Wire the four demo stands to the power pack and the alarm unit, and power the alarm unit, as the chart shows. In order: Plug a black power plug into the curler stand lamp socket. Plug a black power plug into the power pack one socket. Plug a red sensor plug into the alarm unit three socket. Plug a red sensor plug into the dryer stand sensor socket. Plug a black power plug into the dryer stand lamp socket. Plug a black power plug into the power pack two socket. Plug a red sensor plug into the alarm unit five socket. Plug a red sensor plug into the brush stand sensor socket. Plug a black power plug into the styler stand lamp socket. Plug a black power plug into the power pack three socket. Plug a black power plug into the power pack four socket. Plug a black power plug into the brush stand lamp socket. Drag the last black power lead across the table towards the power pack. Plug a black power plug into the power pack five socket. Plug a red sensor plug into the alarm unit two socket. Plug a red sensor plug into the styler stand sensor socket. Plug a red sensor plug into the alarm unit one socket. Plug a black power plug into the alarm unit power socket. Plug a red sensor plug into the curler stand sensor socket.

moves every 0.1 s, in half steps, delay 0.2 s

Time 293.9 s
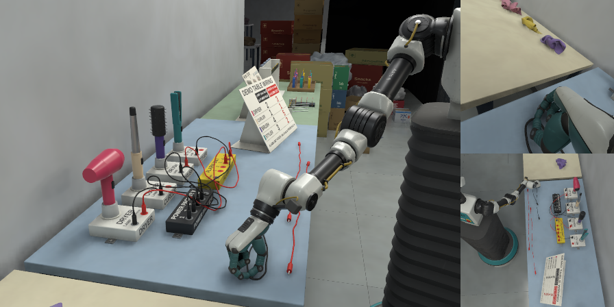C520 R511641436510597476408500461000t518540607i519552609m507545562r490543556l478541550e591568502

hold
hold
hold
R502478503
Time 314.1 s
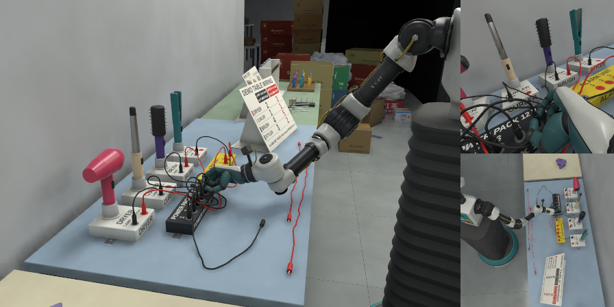C520 R481630529427559466448484584000t523536607i518557609m506545563r490544555l478542551e594582562

R506504498
R503498498t498519488i504481487
R503496498t499507496i501493496
R504496499t500499500i500501500
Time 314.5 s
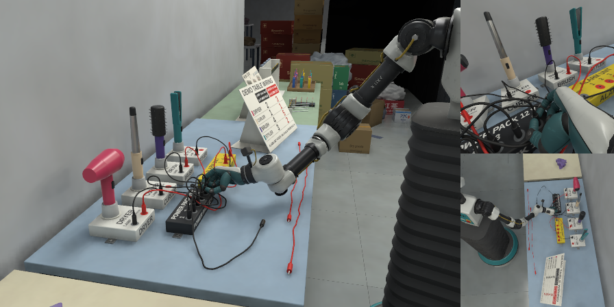C520 R481630529427559466448484584000t523536607i518557609m506545563r490544555l478542551e594582562

Rt501497500i500503500
R508496501t501494502i500505500
R512488503t497491501i499508499m500499505r500498504l500498504
R518478507t495496500i499506499m500499506r501496505l500499503
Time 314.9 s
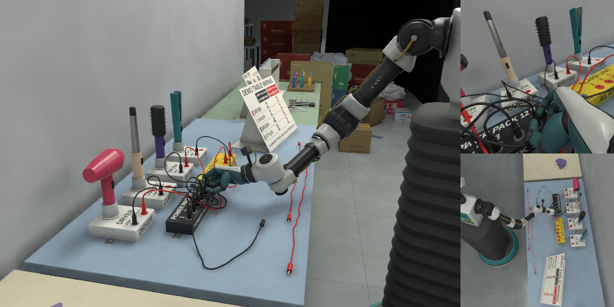C520 R481630530427560466448485584003t523534607i518559609m506545563r490544555l478542551e595582563

R526464511504500495500t495499498i499503499m500500506r500499504l501498506
R534452512506498488500i500499500m500500506r500500502l501499504
R543444510511492482500m500499505r500500502l500500503
R549440505513486478500i500499500r500500502l500500502
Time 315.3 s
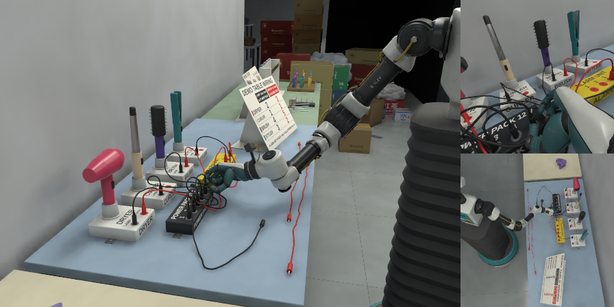C520 R484627531428561466448485584012t519529607i517566608m506544569r490541560l478540555e596581568

R558438494515480474500m500500502r500500502
R565442480518478471500t499499500i500501499r500500502
R570452470518476471500r500500502l501500501
R574464462518474474500r500500502
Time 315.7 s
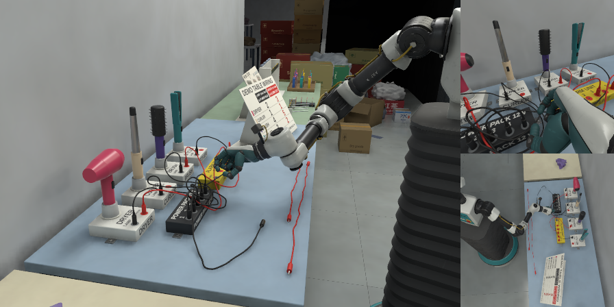C520 R497614532444576466436487576010t518529606i517565608m506543574r490541563l478539558e592566589

R583476454514472482500r500500502
R591488448507470490500
R596502445501468494500r500499501
R595516443496468495500
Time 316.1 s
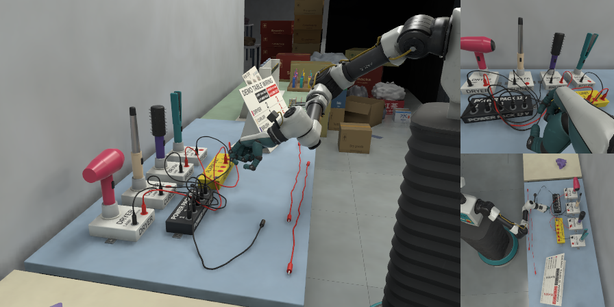C520 R511609525461586467423490564012t517528606i517566607m506544574r490541565l479539559e588556595

R589532442496468495500
R582546446496468495500
R573566450495468494500
R557580459497472492500
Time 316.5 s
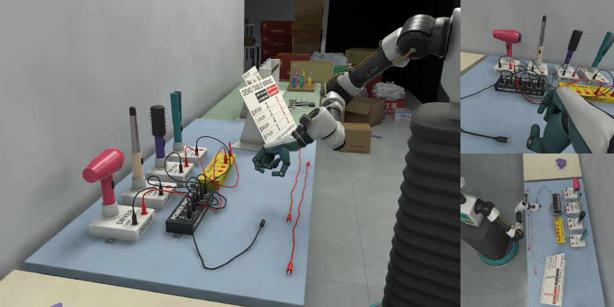C520 R533614513474587458410494542012t517528606i517566607m506544574r490540566l479539559e607572594

R539584473498476491500
R522580483500480493500
R510562493501488494500
R503542498
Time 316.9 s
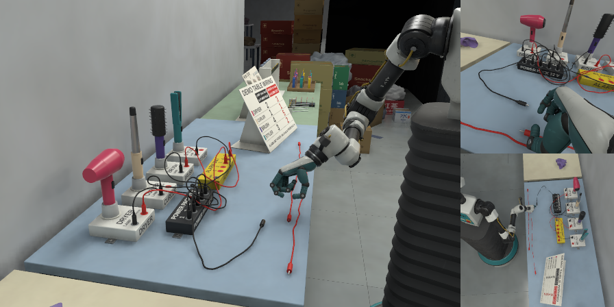C520 R545630505487587453403499524012t517528606i517566607m506544574r490540566l479539559e621583588

R502520499
hold
hold
hold
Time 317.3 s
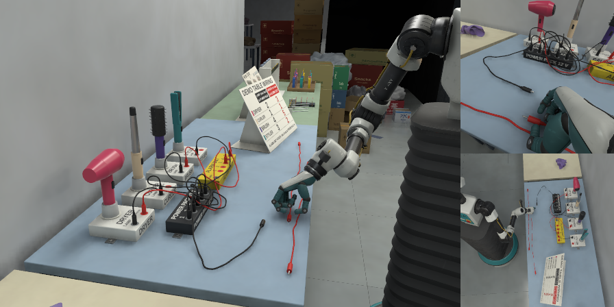C520 R545638505491588453402501521012t517528606i517566607m506544574r490540566l479539559e623584585

R496502501t500502500i500498500
R494508502t501504499i501496499m500500498r500501498l500500499
R496510501500498503500t500501500i500499500m500499500r500501500l500499500
R499510498m500500501r500500501l500500501
R500510497500500500500t500498501
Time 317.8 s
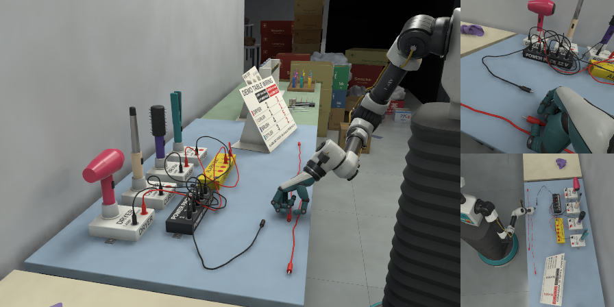C520 R544639505491588453402501521008t518531606i518563607m506544573r490540565l479539559e623584585

R500510497t500497500i500503500
R502506499t500497500
hold
hold
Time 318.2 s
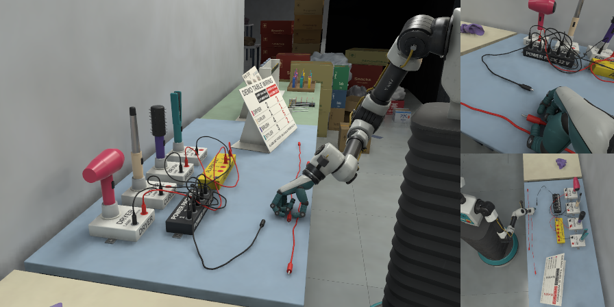C520 R544642505490587452402500520011t518528606i518566607m506544574r490540566l479539560e623585584

Rt499496501i499503500
R503500498t499495501
R505500496
R506500498t499497501
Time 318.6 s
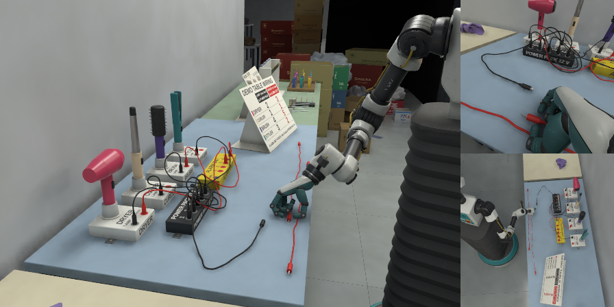C520 R544642505490587452402500520015t518526606i517568607m506544574r490540566l479539560e624585584

R506498498
R505494496
R502490496t499503499i500497499m500500499r500500499l500500499
R499490498t500506498i501494498m500500497r500500497l501500497
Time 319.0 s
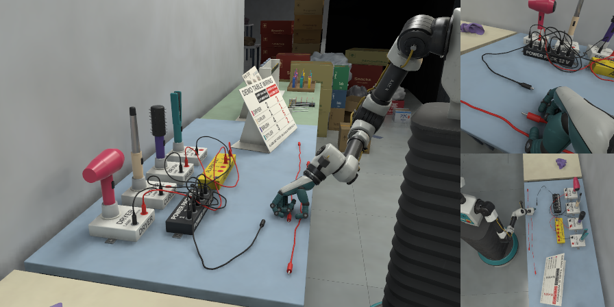C520 R545642505490587452402500520019t517523606i517570607m506544574r490540566l479539560e624585585

R494494499t500505500i500496501m500499500r499500500l501500500
R494498499i500498501m500500501r500500501l500500501
R496502498t500499501r500500501l500500501
R499504498t500502499i500497499m500501498r500500498l500500498
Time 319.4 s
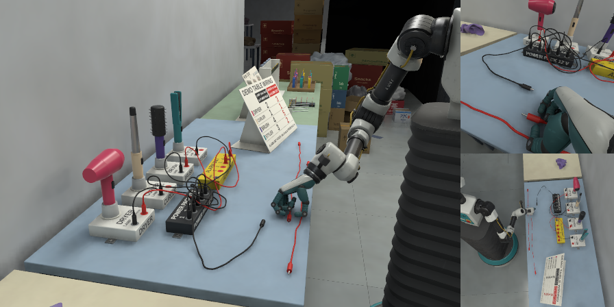C520 R545641505490587452402500520011t517528606i518565607m506543573r490540565l479539559e623585585

R502506499t500499500i500499500m500500501r500500501l501500500
R502504499t500502499i500496499m500500499r500500499l500500499
Rt500500501i500501501m500500502r500500501l500500501
Rt500504501i500496501m500500501
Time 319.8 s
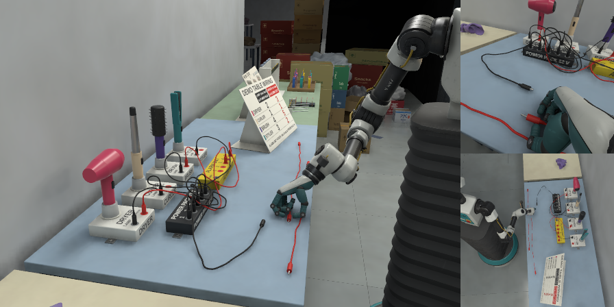C520 R544642505490587452402500520010t517529606i518564607m506544573r490540565l479539558e623585585

Ri500496501
Rt500505500i501495500
Ri501495500
Rt500503500i501495500
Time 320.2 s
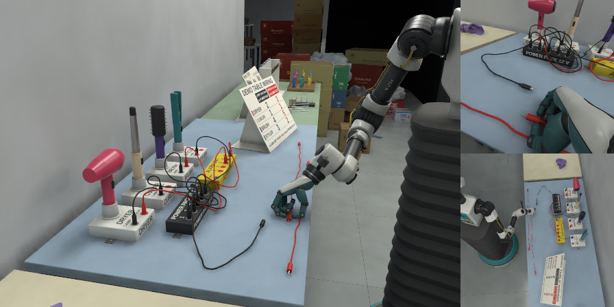C520 R544642505490587452402500520005t518532607i518560608m506543574r490540566l478539559e623585585

Rt500499500i500499500
Rt500502498i500497498m500500499
Rt500505497i501494497m500500497r500500497l501500497
Rt500507497i501493497
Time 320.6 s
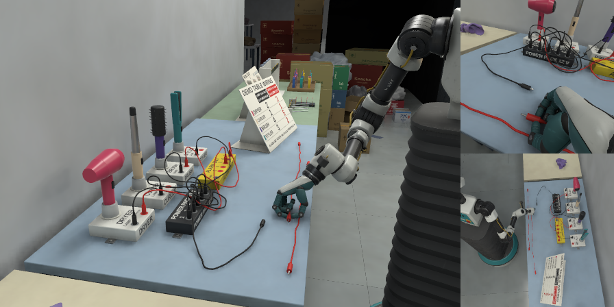C520 R544642505490587452402500520002t518533607i519557608m506543574r490540566l478539559e623585585

Ri501493497m500500497r500500497
Rt500507497i501493497m500500497r500500497l501500498
Rm500500497l501501498
Rm500500497r500500497l500500498
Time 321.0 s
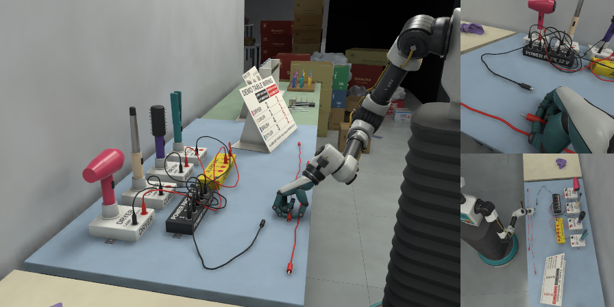C520 R544642505490587452402500520000t518534606i519556607m506543571r490540562l479539556e623585585

Rm500500497r500500497l500500498
R499494498t501511495i502489494m500500497r500501497l500500498
R497482500t501515492i503486491m500500497l500501498
R492464503503500500500t501513493i502487492m500500497
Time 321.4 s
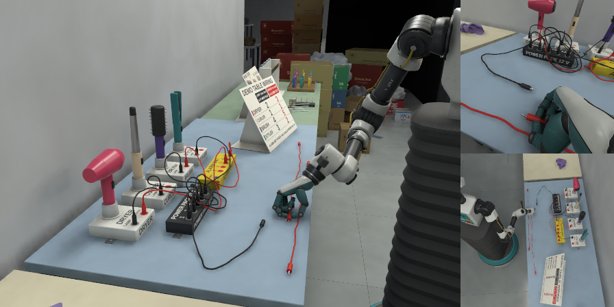C520 R544642505490587452402500520000t518534606i519556608m506543567r490540559l479540554e624585585

R488450507507500500500t501509496i502491495m500501498r500501498l500501499
R474438515516500498500t501507497i501493497m500501498l500501499
R459430529526500495500m500501499r500501499
R448430537533500497500t501508496i500492496m500501499r499502499l500501499
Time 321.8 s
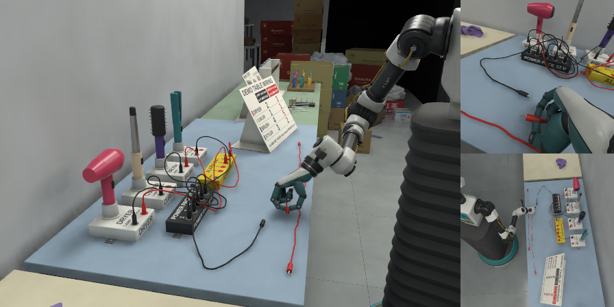C520 R542634507491589455402500521001t518534606i520556608m506544564r490541557l478541552e619582588

R444442542538500504500t501510495i501491494
R441450545539498508500t501511494i501489493
R441454548539498508500t501513493i502488492
R440458553539500508500t501512494i499489493
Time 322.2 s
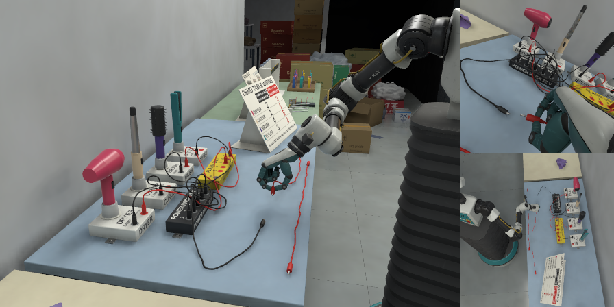C520 R531622517490597478402495520001t518534606i520556608m506545562r490543556l478542551e601570593

R438460557540500507500t503507496i496494497
R439464559541500504500t504509496i499492496
R442468559540502503500t504511495i499491495
R447472563538502501500t502510495i500491495
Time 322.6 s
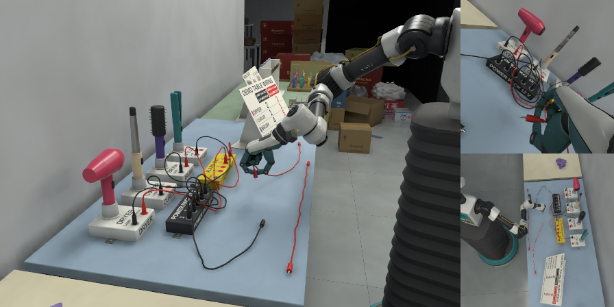C520 R516613531485599508402484516001t517534607i520555608m506545562r490543556l478542551e586555594

R450476566539504498500t501511494i500490494
R452480566540504497500t501512493i501489493
R458484567539506495500t501511494i502491494
R462490569538506494500t501512493i502489493
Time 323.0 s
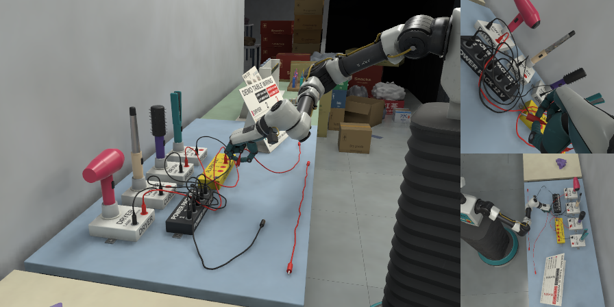C520 R506609544487594532403481513001t518534606i519555608m506545562r490543556l478542551e581551592

R463494571537506492500t502514493i501487492
R469500571536508491500t502515492i502486491
R475504569537510489500t502516491i500485490
R480508570536510488500i503486490
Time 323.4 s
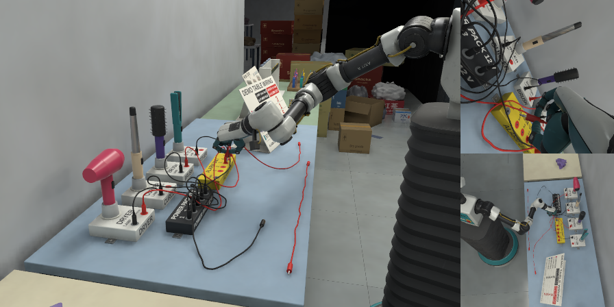C520 R497607562495580559402484513001t517535606i519555608m506545562r490543556l478542551e582558586

R485512569534510485500
R488514567532512483500
R493520560531514481500
R498532554530512483500
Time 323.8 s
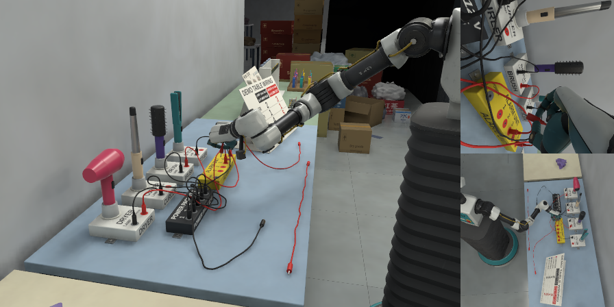C520 R494610577509564577402492518000t518535606i519555608m506545562r490543556l478542551e582565577

R503546548527506489500
R507550532519500495500
R509544516512498499500t502516491i503485490
R508528504t502514492i503486491
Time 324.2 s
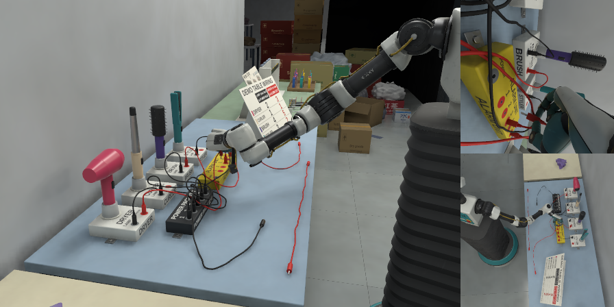C520 R494618587519547586403497523000t518535606i519555608m506545562r490543556l478542551e582572565

Rt501510495i502490494
Rt501508497i501492496
hold
hold
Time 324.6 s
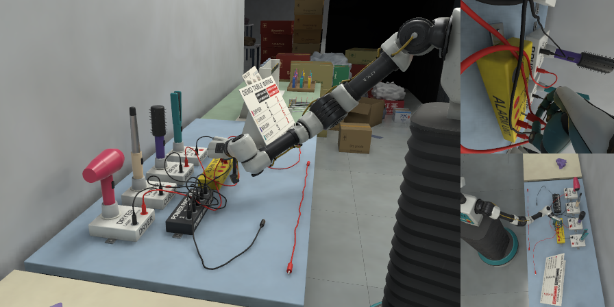C520 R495622588518545587403497522001t518535606i519555608m506545562r490543556l478542551e583573562

Rt501508496
hold
hold
R504494502
hold
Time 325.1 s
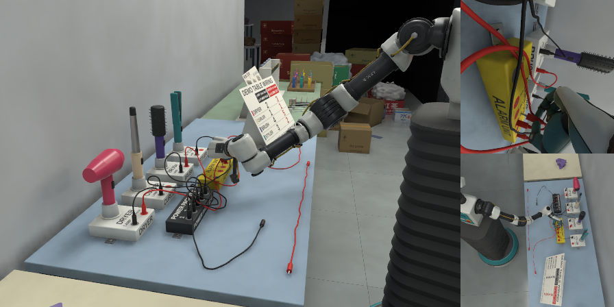C520 R495622588518546587403497522001t518534607i519555609m506545562r490543556l478542551e583573562

hold
hold
R503500498
R508504497
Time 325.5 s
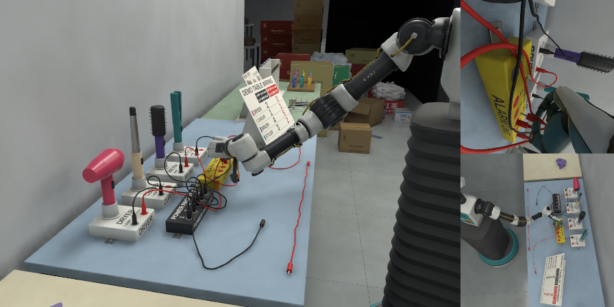C520 R495622588518546587403497522001t518534607i519555609m506545562r490543556l478542551e583573563

R508506497
R506504498
R502502499
R503502500
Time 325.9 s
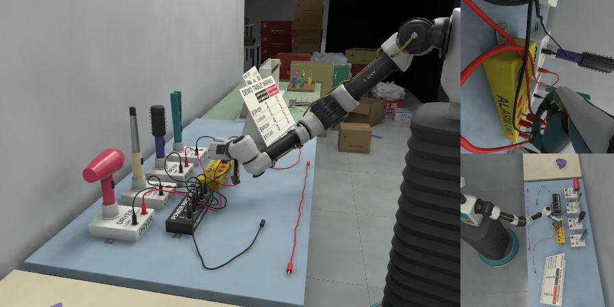C520 R495624588518546587403497522001t518534607i519555609m506545562r490543556l478542551e583574562

Rt501510495i502490494
R504502499t502511494i503489493
Rt502513493i503487492
R502502499t502515492i503486491
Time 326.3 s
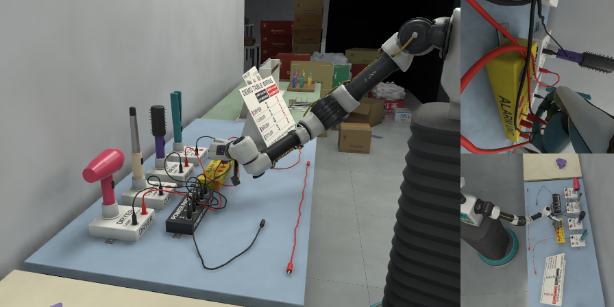C520 R495624588518546587403496522001t517535606i518556609m506545562r490543556l478542551e583574561

Rt503516491i504484490
Rt503518490i504483488
hold
hold
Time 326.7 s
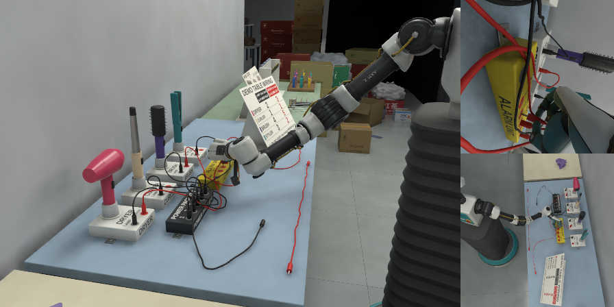C520 R495624588518546587403496522001t517535606i519556609m506545562r490543556l478542551e583574561

R504496499
R504492499
R503488500
R502486499t502516491i503484490
R506488495t501511494i502488493
